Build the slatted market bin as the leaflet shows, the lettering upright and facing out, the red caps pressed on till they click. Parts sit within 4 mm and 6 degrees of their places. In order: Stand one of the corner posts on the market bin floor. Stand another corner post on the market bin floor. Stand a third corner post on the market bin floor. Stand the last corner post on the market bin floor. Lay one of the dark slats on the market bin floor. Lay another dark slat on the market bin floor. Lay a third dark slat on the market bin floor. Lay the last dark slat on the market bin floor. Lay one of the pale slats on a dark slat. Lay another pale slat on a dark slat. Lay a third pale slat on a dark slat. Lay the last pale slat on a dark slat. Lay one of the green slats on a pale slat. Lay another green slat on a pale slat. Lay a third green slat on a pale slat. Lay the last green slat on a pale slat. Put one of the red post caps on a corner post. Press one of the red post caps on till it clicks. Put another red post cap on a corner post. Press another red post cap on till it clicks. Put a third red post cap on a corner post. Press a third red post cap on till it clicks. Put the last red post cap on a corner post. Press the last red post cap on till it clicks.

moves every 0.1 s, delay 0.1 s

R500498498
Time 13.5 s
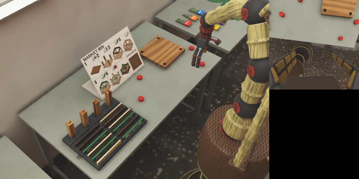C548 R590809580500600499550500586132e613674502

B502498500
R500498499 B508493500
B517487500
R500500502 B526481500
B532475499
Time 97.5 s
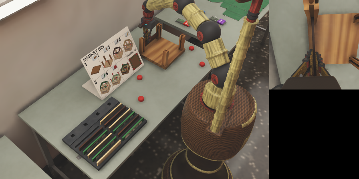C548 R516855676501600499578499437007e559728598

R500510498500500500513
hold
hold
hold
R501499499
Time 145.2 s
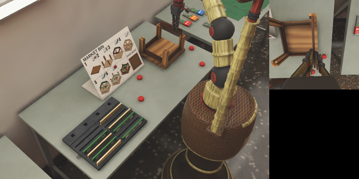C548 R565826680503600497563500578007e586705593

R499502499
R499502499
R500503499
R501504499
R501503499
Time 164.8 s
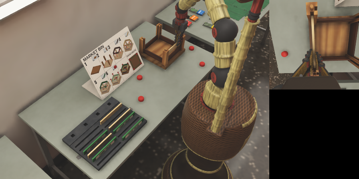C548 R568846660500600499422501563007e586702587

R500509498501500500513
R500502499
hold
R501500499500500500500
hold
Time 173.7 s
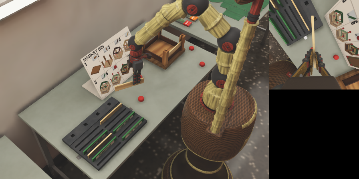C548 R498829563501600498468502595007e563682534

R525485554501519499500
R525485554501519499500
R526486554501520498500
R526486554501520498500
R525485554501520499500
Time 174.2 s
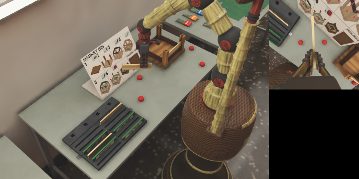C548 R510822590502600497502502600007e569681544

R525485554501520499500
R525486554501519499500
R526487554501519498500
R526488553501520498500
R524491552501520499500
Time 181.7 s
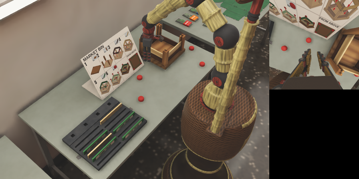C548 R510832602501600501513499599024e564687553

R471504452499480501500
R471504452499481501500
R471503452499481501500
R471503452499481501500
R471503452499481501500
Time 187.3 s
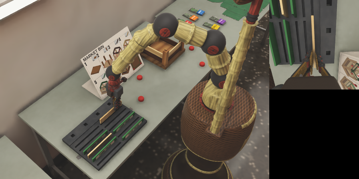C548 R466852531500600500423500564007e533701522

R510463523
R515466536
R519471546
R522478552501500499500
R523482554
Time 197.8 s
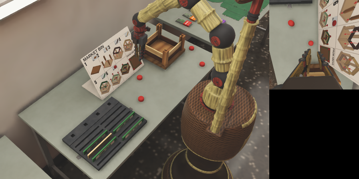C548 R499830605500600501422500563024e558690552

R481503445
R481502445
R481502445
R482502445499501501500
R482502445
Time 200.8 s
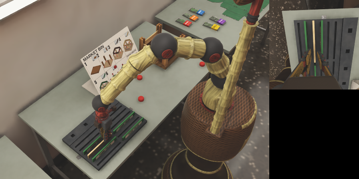C548 R454853476500600500423500564024e526708493

hold
hold
R501498501
R502498502
R502498503
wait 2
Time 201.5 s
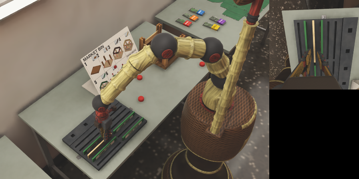C548 R454853477500600500423500564024e526708493

hold
R501505500
R500511501500501499500
R501516502
R500516501
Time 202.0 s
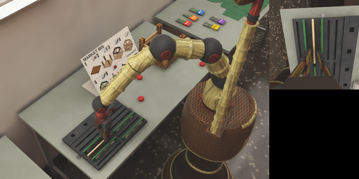C548 R453857477501600500424501564024e524711493

R502514501
R502510500
hold
R501500500
hold
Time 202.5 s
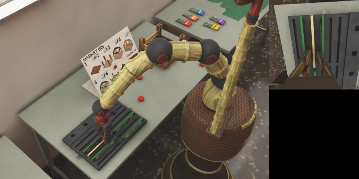C548 R453862477501600500424501564024e522714493

R501498500500500501476
hold
R502498500
hold
hold
hold
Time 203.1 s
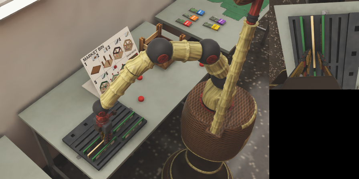C548 R454862477500600500424500564020e522714493

hold
hold
hold
R501498501
R501496501
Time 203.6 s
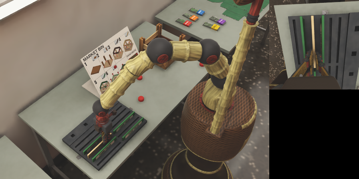C548 R454862477500600500423500564007e522714493

R501487501
R501476501500500500500
R501468501
R503466503
R509464512500502500500
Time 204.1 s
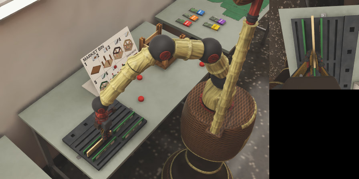C548 R454853477500600500423500564007e527707494

R514464524500505499500
R522468537499508499500
R526475546500510499500
R529482550500511499500
R529486551501511499500
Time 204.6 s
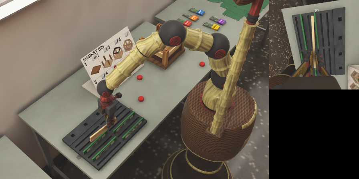C548 R462838493500600499432501573007e538694505

R529489552501512499500
R529490552501512499500
R530491552500511499500
R530491553501511500500
R530490553501512500500
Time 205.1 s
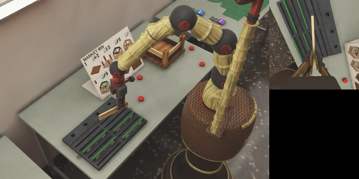C548 R477834519501600498448502585007e549687517

R530490553501512499500
R529491552501511499500
R529492552501511499500
R529491553501511499500
R530491553501511499500
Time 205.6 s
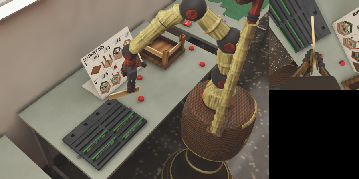C548 R491829546501600498466502594007e560682527

R530490553501512499500
R530491553501512499500
R530491553501511499500
R530491553501511499500
R530490553501511499500
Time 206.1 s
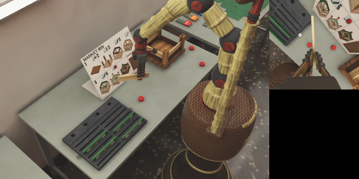C548 R506825573501600498485502599007e568680537

R530490553501512499500
R530491553501512499500
R530491553501511499500
R529491553501511499500
R529491553501511499500
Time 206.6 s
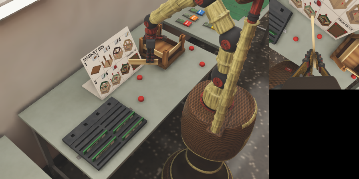C548 R520821599501600497506503600007e574680547

R529491553501512498500
R530491553501512499500
R530491552501511499500
R529490552501511499500
R529490552502511499500
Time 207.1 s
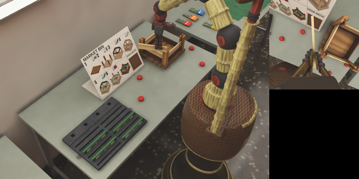C548 R535817626502600497526503597007e578683559

R529491551501512499500
R529491551501512499500
R529491551501511499500
R528491551502511499500
R528493550501511499500
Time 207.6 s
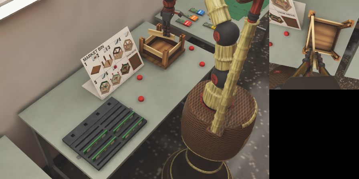C548 R551813656502600497547502588007e582689574

R528496549501511499500
R527501547501511499500
R524506540502509499500
R519512532501507499500
R512516520501505499500
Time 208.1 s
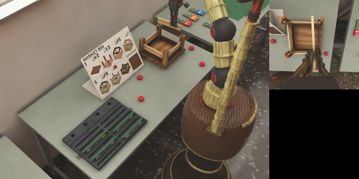C548 R562814677503600496560501580007e586700589

R506518509
R502514502
R500508499
R500503498
hold
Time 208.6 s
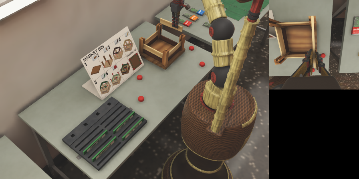C548 R565822682504600497563500578007e585704593

hold
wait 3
R500498497
R499498496
hold
hold
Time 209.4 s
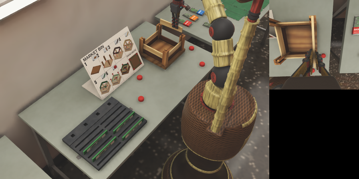C548 R564822681504600497563500578007e585704592

hold
R501498499
hold
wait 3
R502499497
R503501497
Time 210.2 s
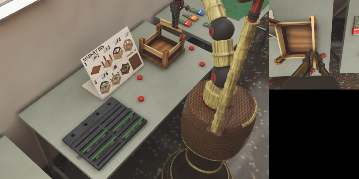C548 R565822681504600497563500578007e585704592

R502503497
R501503498
R500504499
R500504499
R501504499
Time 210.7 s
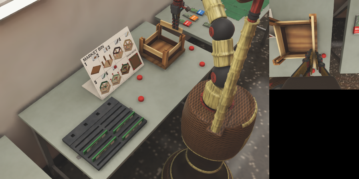C548 R565825681504600497563500578007e585705593

R501503499
R500503499
R499502499
R499503499
R500503499
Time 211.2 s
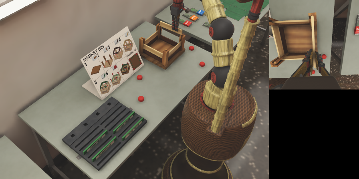C548 R565828681504600497563500578007e585706594

R501504498
R501503498501500501500
hold
hold
hold
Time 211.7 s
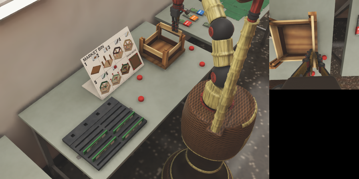C548 R565830681503600497563500578007e585707594

R501508498501500501500
R502518498503500503500
R502527497
R501528499
R500528498
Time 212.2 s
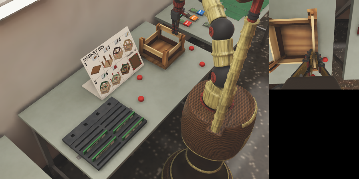C548 R565838681500600500563500578007e586710596

R500525498
R500515499
R501508498500500500513
hold
hold
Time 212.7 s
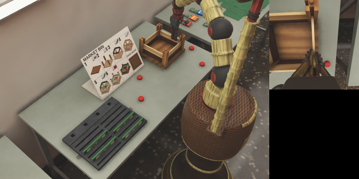C548 R565848680501600500563500578007e585715599

R500499499
R500499499
hold
hold
hold
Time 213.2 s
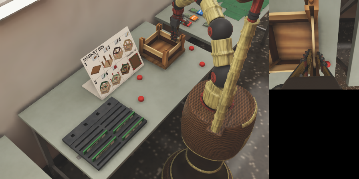C548 R565848680501600499563500578020e585715599

hold
hold
R500486499
R500474499
R500461499
R501458496
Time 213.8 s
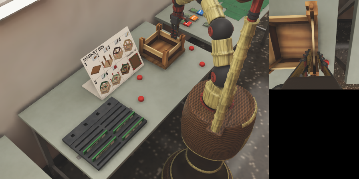C548 R565840680501600500563500578020e586710596

R498457492500499500500
R495462483500496500504
R488471468500492500500
R483480454500489500500
R480491445499487500500
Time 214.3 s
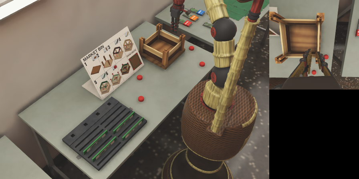C548 R560823666500600501553499585024e585696583

R479496444499486500500
R479501444499486500500
R479503445499486500500
R480504445499486500500
R479504444499486500500
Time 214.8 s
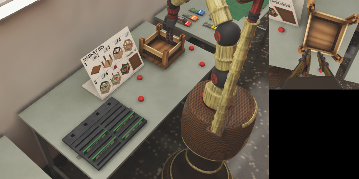C548 R550824641501600500533499595024e582687567

R479504444500486501500
R479504444499486501500
R480504445499486500500
R479504445499486500500
R479505444499486500500
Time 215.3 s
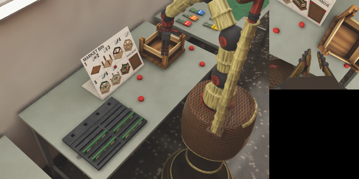C548 R540827613501600501508499600024e579682552

R479504444499487501500
R480505444499487501500
R479504444499486501500
R479504444499486500500
R479504445499486500500
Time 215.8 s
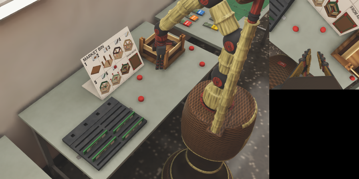C548 R528830581501600501482499598024e577679539

R479505445499486501500
R479505445499486501500
R479504445499486501500
R479504445498486501500
R479505445498486501500
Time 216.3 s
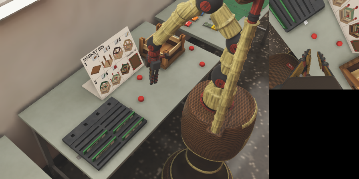C548 R517833553501600501458499591024e573678528

R479505445499486501500
R479505445499486501500
R480505445498487500500
R480506446498487500500
R479508446498487501500
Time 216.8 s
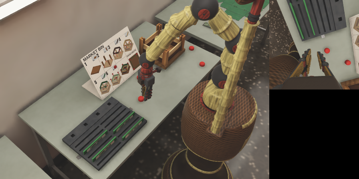C548 R507837525501600501437499578024e566680518

R480511449498487501500
R483514454499488501500
R486518462499490501500
R489521469498492501500
R492522481498495500500
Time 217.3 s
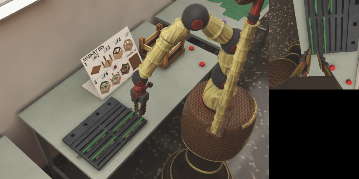C548 R500845506500600501425500566024e555686509

R496520491
R499515498
R500509500
R501503500
R501499500500500501500
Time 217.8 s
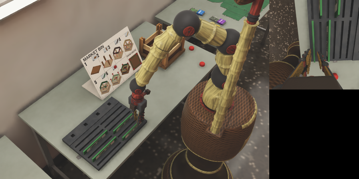C548 R498853504501600500423500564024e549691508

R501498500
hold
hold
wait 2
R502499502
hold
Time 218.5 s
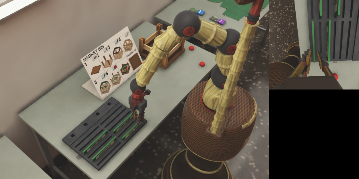C548 R499853504500600500423500564024e549691508

R502498502
R501498501
hold
R501499500
R501504500
R501510500
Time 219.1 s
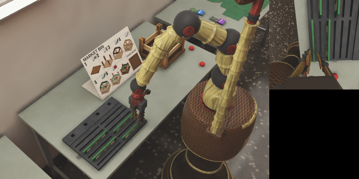C548 R498853504500600500423500564024e548692508

R502515500
R502517500
R502515500
R501511500
R501505500
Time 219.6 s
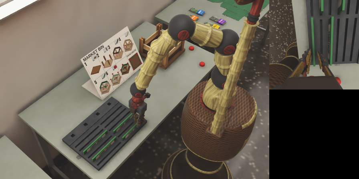C548 R498861504500600500423500564024e543697507

hold
hold
R502499501500500500476
hold
R501499500
hold
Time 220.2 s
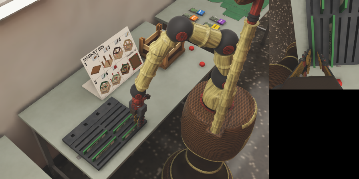C548 R499862504500600500423500564022e542698507

R501498500
hold
hold
hold
hold
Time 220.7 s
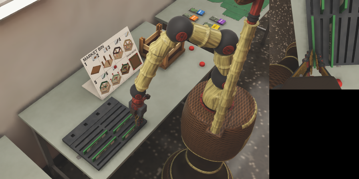C548 R499862504500600500423500564007e542697507

hold
R501497501
R501489500
R501478500
R501470500
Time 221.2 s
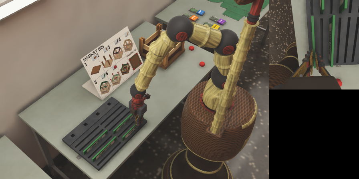C548 R498860504500600500423500564007e545695507

R503467502
R506465510
R510463521
R517467535
R521472545500500499500
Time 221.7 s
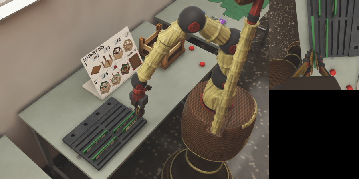C548 R501843510500600500423500564007e559684512

R523478551
R524482553
R525485553502500499500
R525487553
R526488554
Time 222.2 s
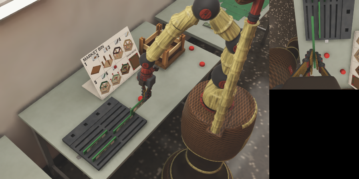C548 R512833535500600499423501564007e572678522

R526488555502499499500
R526488555
R525488554
R525488554
R525488554502500499500
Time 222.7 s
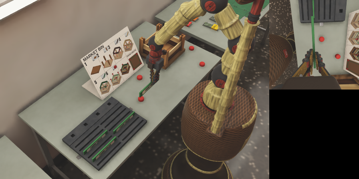C548 R524828563500600500423500564007e580676529

R526489554
R525489555
R525489555
R525488554502500499500
R526488554
